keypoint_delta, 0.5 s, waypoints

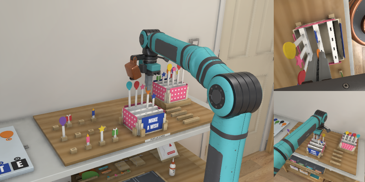R 69 448 1256, 0 100 0, 54 0 -84, 2. Base. Camera 654, 1 35 94, 100 -4 0

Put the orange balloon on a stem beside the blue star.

R499512501503499497498499504 B500500500
